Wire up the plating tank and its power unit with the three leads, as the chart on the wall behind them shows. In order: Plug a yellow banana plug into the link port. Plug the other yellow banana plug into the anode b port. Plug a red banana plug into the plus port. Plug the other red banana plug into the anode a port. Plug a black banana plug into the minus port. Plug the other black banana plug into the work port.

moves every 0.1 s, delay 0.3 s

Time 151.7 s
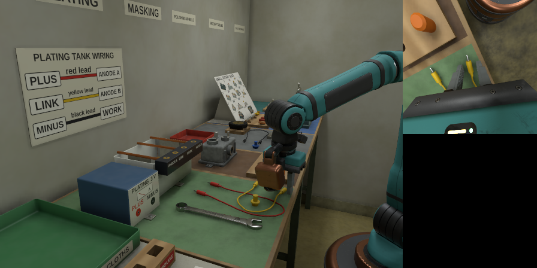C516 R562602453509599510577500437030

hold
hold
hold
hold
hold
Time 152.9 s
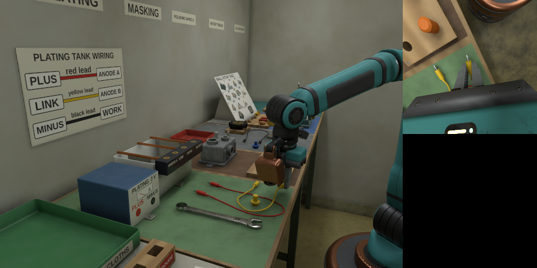C516 R562596453506599510576502435010

R460443480503531539500
R448453483503531539500
R438462490503531540500
R431471498503531540500
R428478504504532540500
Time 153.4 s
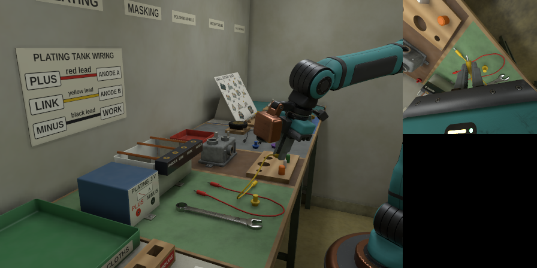C516 R554572449472594519543530415010

R427482509504532540500
R428485512504532540500
R429487515504532540500
R430488517505532540500
R431489518505532540500
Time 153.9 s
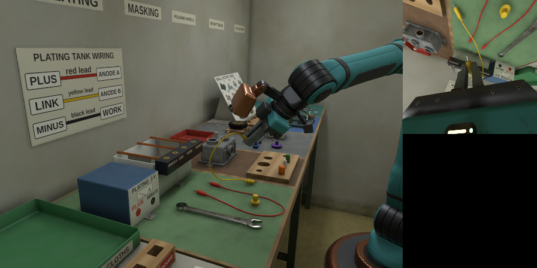C516 R530561448442571541487541410010

R431490518505532539500
R432492518505531538500
R435496517505529536500
R445506515504523528500
R457515512503516520500
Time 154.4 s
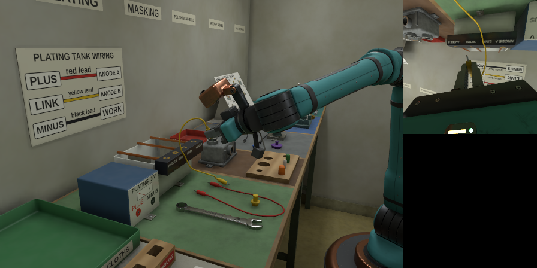C516 R504556454438537569435525428010

R473520508502509511500
R486519505
R495515503
R499510502
R500506501
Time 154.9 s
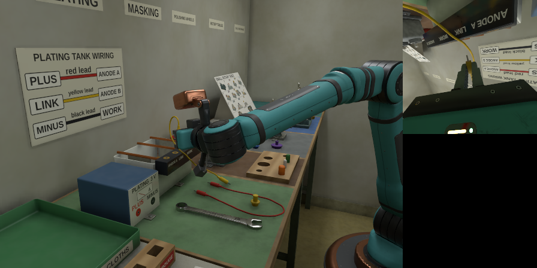C516 R483558458451514586413501450010

R501504501
hold
hold
hold
hold
